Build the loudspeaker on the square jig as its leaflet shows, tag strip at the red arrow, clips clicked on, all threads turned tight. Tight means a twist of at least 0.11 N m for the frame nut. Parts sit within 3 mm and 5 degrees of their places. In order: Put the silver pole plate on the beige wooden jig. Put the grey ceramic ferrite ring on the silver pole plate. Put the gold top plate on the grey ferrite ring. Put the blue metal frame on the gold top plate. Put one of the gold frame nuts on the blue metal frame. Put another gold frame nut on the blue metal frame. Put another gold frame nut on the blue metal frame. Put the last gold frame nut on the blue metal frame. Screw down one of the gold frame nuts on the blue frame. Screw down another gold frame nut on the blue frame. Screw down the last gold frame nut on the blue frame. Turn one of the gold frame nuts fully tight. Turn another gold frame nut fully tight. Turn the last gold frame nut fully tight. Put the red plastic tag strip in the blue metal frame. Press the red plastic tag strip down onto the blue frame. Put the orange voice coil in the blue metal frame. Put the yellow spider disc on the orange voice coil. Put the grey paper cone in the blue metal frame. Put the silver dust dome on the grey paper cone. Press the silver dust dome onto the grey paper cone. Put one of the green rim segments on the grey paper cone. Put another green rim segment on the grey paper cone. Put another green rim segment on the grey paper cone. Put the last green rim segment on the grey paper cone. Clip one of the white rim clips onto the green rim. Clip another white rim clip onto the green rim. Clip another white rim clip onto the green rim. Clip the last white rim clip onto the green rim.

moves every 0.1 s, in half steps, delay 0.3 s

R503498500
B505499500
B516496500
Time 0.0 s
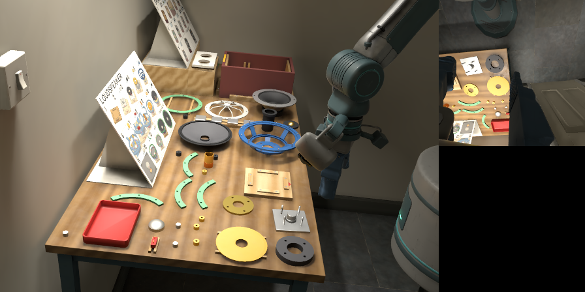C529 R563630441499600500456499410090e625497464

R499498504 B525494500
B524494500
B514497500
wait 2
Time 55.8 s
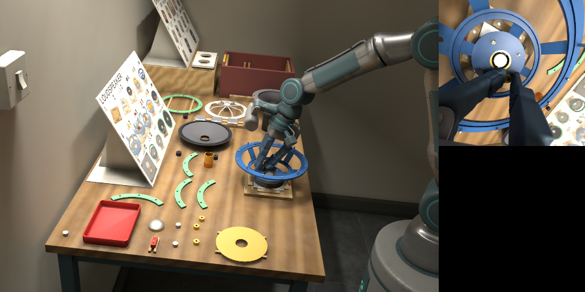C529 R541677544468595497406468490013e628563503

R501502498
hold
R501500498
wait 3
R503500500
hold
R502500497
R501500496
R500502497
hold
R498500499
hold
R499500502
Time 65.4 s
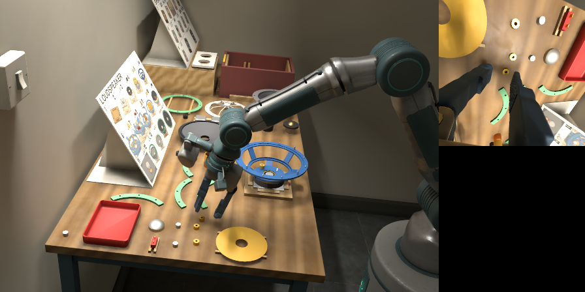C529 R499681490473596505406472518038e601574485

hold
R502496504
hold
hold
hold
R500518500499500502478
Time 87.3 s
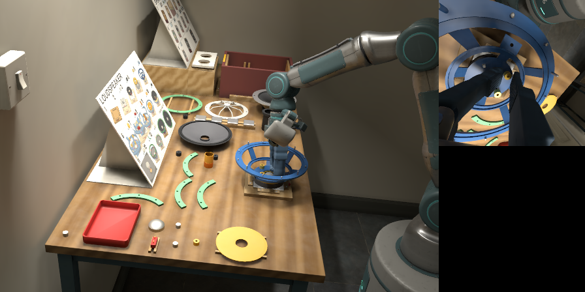C529 R555674529504595468513467406018e622566506

hold
hold
hold
R491470488500488500520
R481440475500472500500
R468426457503452500500
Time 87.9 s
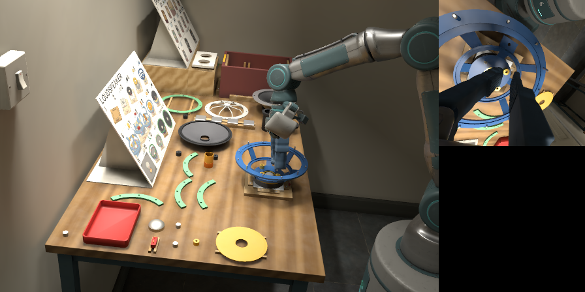C529 R555669530504595468513467406018e624565505

R457430444503436500500
R444448431500422500500
R437470425500414500500
R433486423500410500500
R433494423500408500500
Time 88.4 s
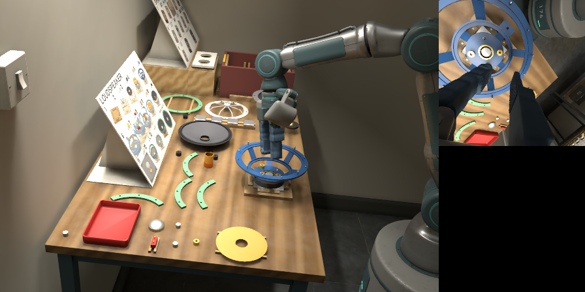C529 R548656522514595472543469415038e621565501

R433498423499408502500
R433500423499410502500
R434500426499410502500
R431500426499410502500
R431504426499410502500
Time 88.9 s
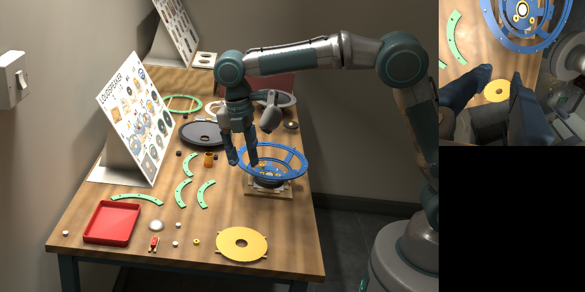C529 R530652501530595493592470475038e603573492

R431512426499412502500
R436536432498418503500
R444560441498428503500
R459582458499446502500
R472594471499462502500
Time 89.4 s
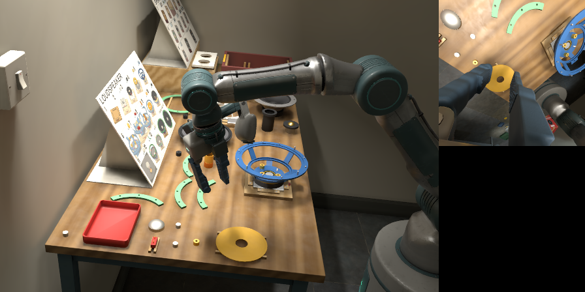C529 R510653481525595517579470553038e588584478

R480592480499474502500
R487578485498480503500
R493544492
hold
hold
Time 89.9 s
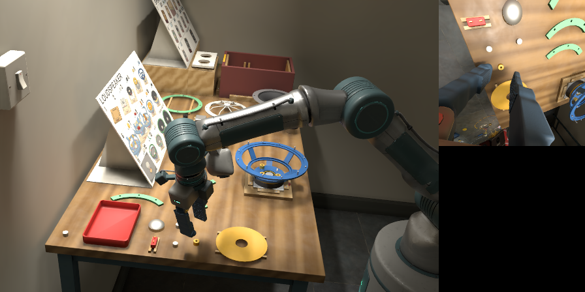C529 R499675469515595526546470584038e581593470

hold
R502498501500500500500
hold
R506508502500500500478
R512526504
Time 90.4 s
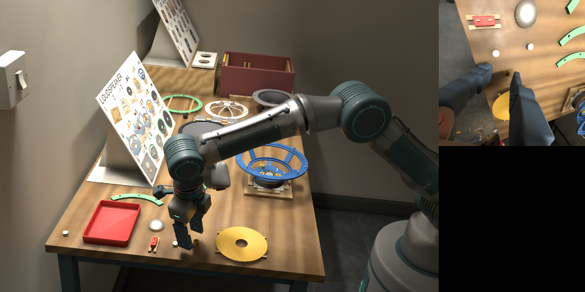C529 R498681468513596526542471586038e580594469

R513532505499498502500
R509524505
R506512505
R505510504
R505508504
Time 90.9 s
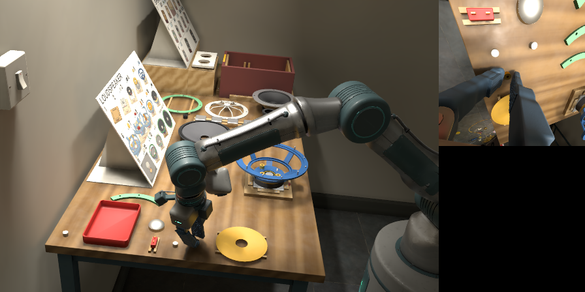C529 R499686469512596526542472586016e580594469

R505506504
R502504504
hold
R502504501500500500493
hold
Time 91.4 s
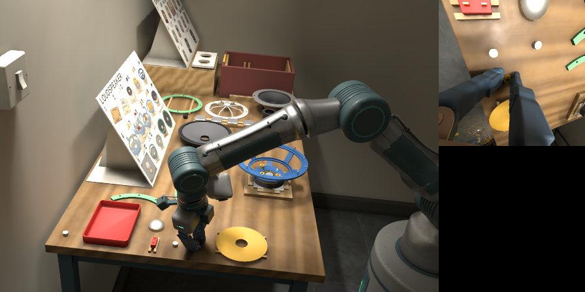C529 R500689469512596525542472586016e580594470

R501502498500500500493
hold
R501500498498500499500
R500496500
R502486501
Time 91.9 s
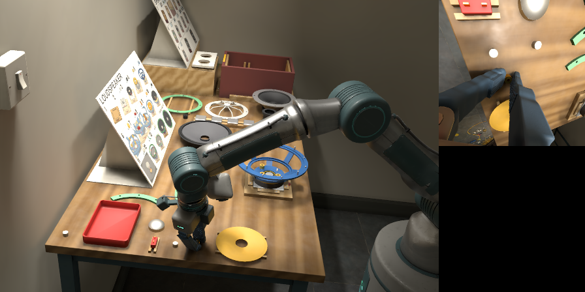C529 R500689469512596526542472586013e580594469

R504476501
R504468501
R503468500
R502474501
hold
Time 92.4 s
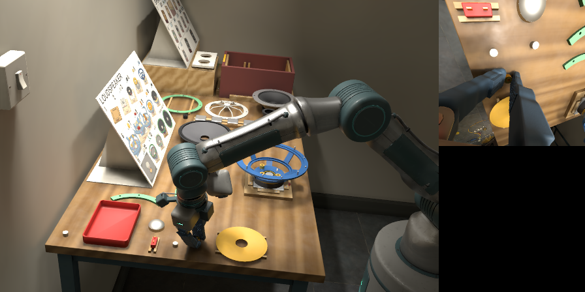C529 R500686469512596525542472587013e580594470

hold
hold
hold
R503496500
hold
R503496502
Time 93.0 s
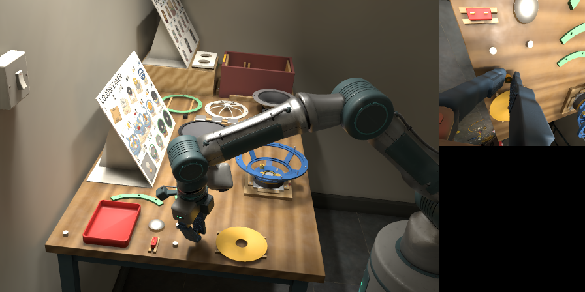C529 R500682469512596525542472586013e581592470

hold
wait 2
R520472523
R537448547
R549430564
R554428567501502498500
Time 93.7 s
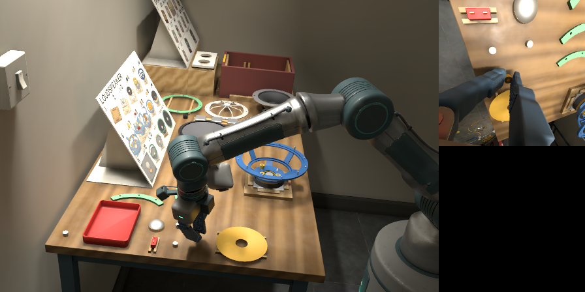C529 R500682470513596525542472586013e581592470

R556430571
R559438574
R564450580504500498500
R568464586
R568480588
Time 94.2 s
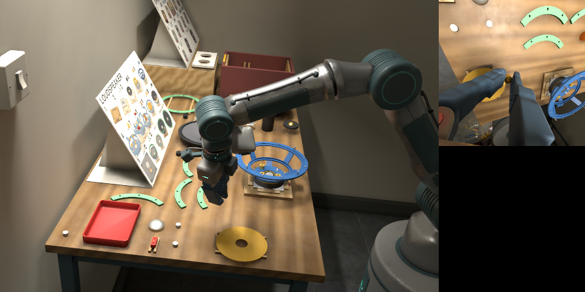C529 R513664487512596525542472586013e595578478

R570490590
R570498590
R570506590
R570514590
R568522588504500498500
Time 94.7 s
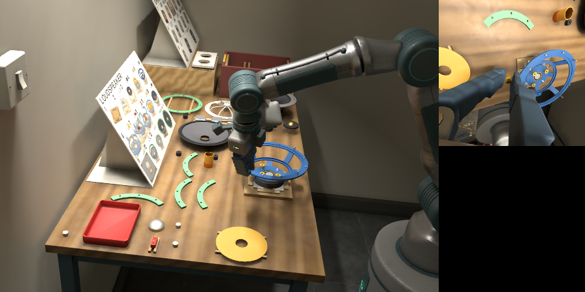C529 R531658511513596526542471586013e611568487

R568532586
R563538582
R556538574
R549532561
R530518536
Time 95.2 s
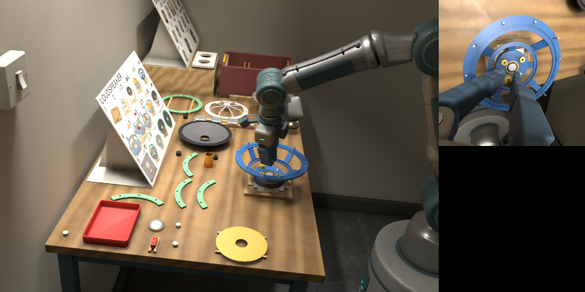C529 R549665534513595528542469585013e623563493

hold
hold
hold
hold
hold
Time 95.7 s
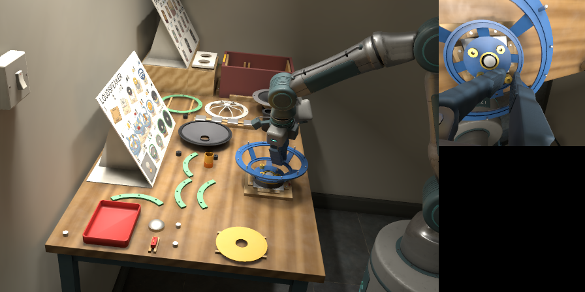C529 R557671545513595528542469585013e626563497

hold
R500498497
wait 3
R503512500500502500500
R503524500
R502526501
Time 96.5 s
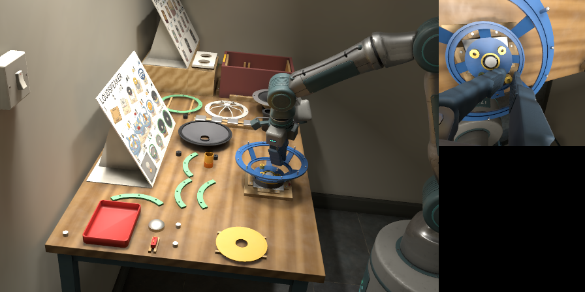C529 R557671545514595528542469585013e625563497

R501518498
R501512498500500500500
R501508498
R502504501
hold
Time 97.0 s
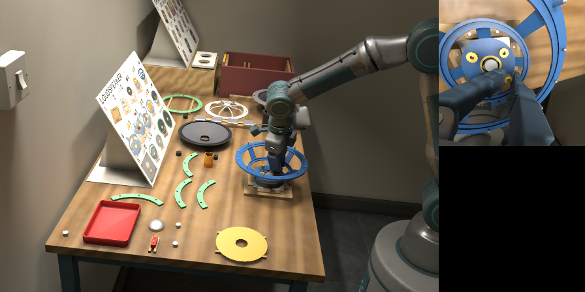C529 R557676545514595528543469585013e623564498

hold
R506498499500534500500
R508498496501570498500
R508498496501584498500
R506498495502584501500
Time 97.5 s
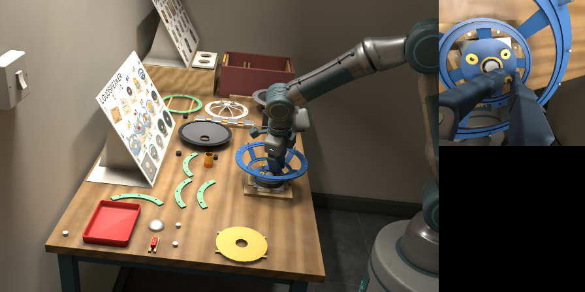C529 R557678545515595528545469584013e622564498

R506498495502584501500
R506500492501584498500
R505500494501584498500
R503500492502578501500
R504500495502548501500
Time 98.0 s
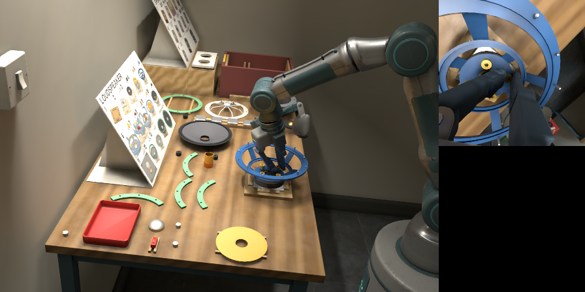C529 R558677543530595509590468528013e614568503

R504500498500518500500
hold
hold
R504500498500500500510
R504500498500500500505
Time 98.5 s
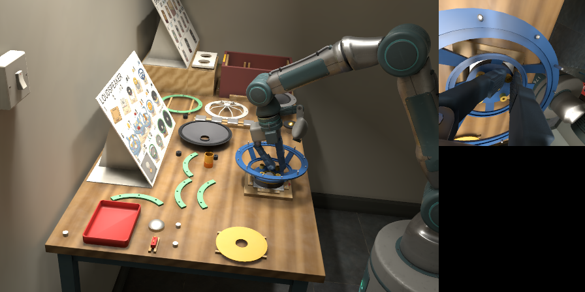C529 R558678542531595495594468486013e612570507

hold
hold
hold
hold
R500490500
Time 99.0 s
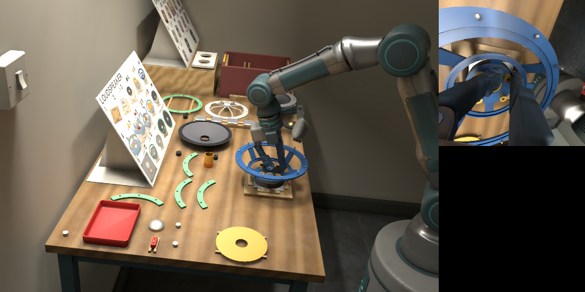C529 R558678542531595495594468486018e612570507

R494476501
R492464501
R494456501
R500464500
R501482498
R501496498
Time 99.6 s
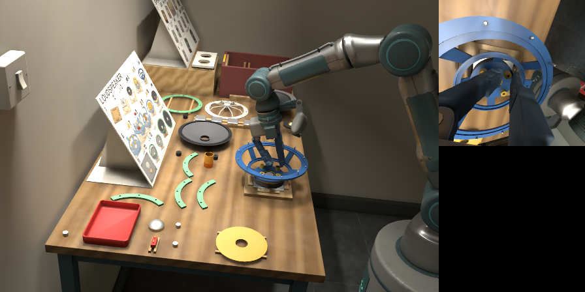C529 R557673542531595495594468486018e613570507

hold
hold
R499498494502536501489
R496500489504572505500
R494500488505584506500
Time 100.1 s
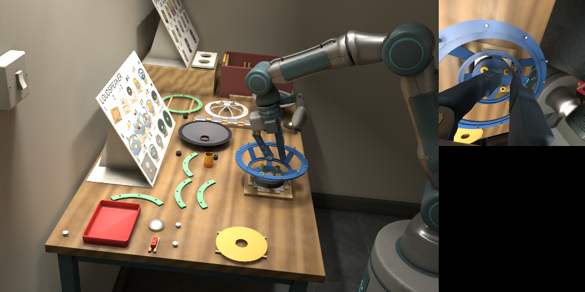C529 R557669542531595495594468486018e614569506

R495500486505584506500
R495500486505586506500
R494500488505586506500
R493500489506584505500
R493498489506584502500
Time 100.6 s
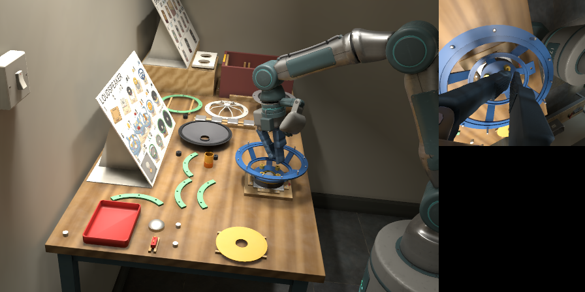C529 R555670540519596481566473430003e617568508

R495498491507584501500
R495500491508586499500
R495500491508586499500
R496500492508584499500
R498500493507584498500
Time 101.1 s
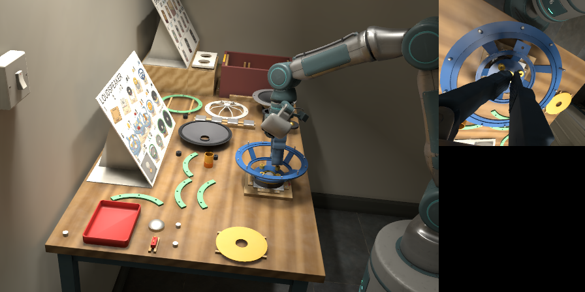C529 R553670537500598480495480402003e624565505

R496500492508586496500
R496498492506586495500
R499498492505584494500
R499500494505584494500
R498500493503586492500
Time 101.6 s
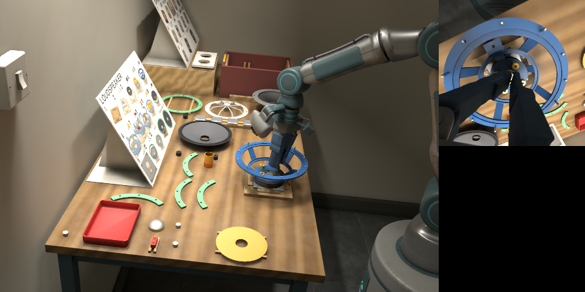C529 R552671535490599491425487435003e630562500

R499500492501586493500
R499500492501586493500
R500500490501584493500
R500498490501584493500
R500498490498586493500
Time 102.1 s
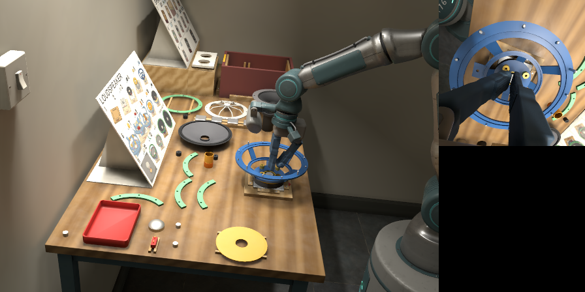C529 R551671533493600500401494509003e630561497

R499500492496580495500
R499500494498550496500
R502498497498518499500
hold
hold
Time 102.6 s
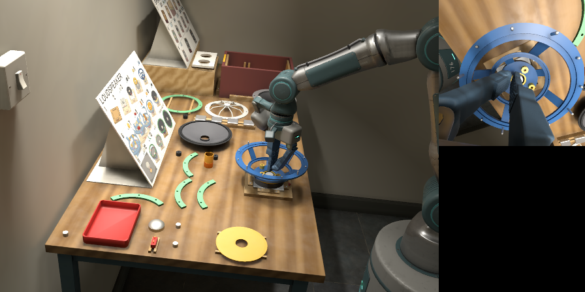C529 R550672531500600500434500575003e627562497

R500508500
R501518498
R501524498500498500500
R502522497
R505512496
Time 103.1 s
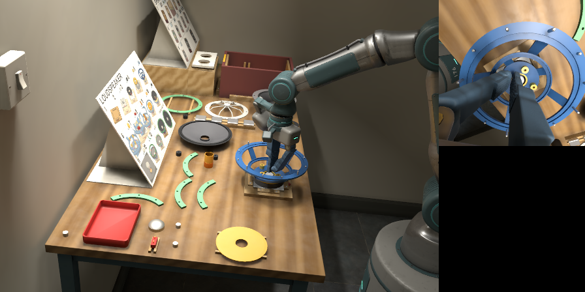C529 R550673531500600500436500577003e627563498

R509502495
R516498502
R524498511
R531498519
R529498518
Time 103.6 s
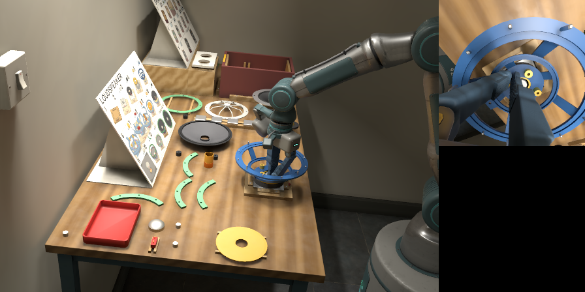C529 R551677530500600500435500576003e625563498

R517498514
R501498506
R479498488
R464498472
R477498472
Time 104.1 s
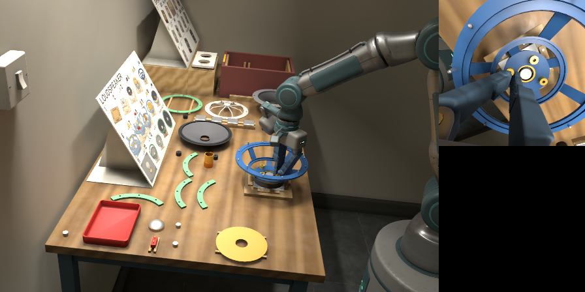C529 R556677535500600500435500576003e628562499

R499498484
R516496502
R525496514
R531498519
R529498518
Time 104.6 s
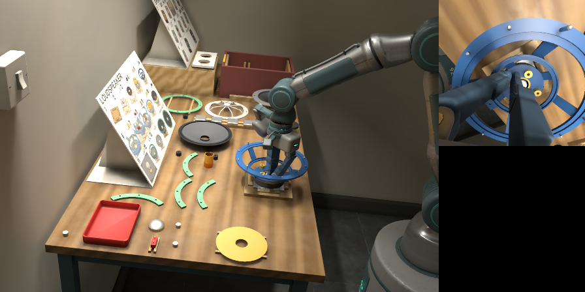C529 R551677530500600500435500576003e625563498

R517498514
R502498507
R479498488
R464498472
R477498472
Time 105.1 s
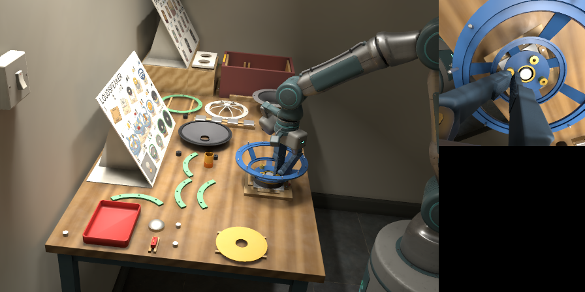C529 R556677535499600500435500576003e628562499

R499498484
R516496502
R525498514
R531498519
R529498518
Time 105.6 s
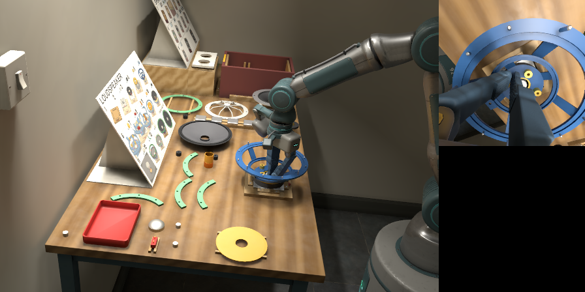C529 R551677530500600500435500576003e625563498

R517498514
R502498507
R479498488
R464498472
R477498472
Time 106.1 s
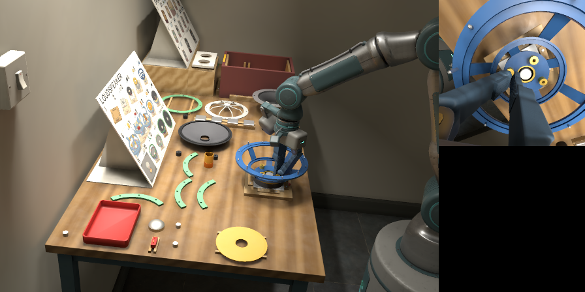C529 R556677535500600500435500576003e628562499

R499498484
R518496504
R526498515
R531498519
R529498518
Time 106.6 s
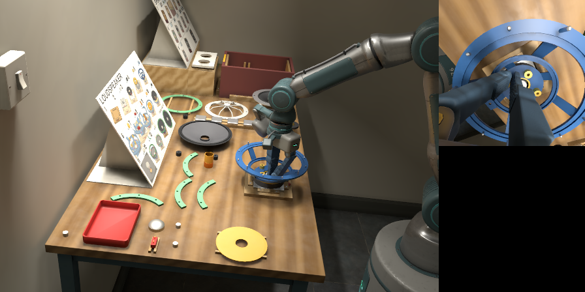C529 R551677530500600500435500576003e625563498

R517498514
R502498507
R479498488
R464498472
R477498472
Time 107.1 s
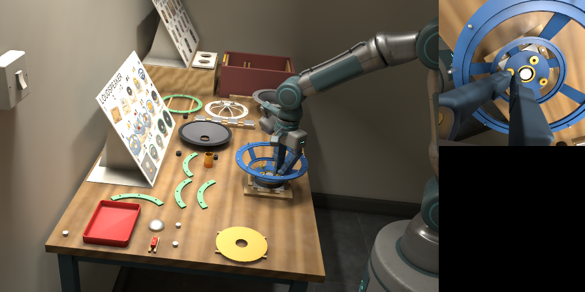C529 R556677535500600500435500576003e628562499

R499498484
R516496502
R525498514
R531498519
R529498518
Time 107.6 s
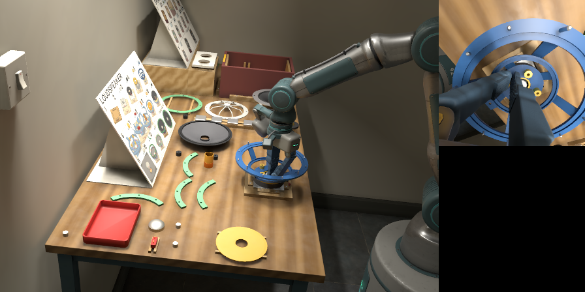C529 R551677530500600500435500576003e625563498

R521498512
hold
hold
hold
R502498501
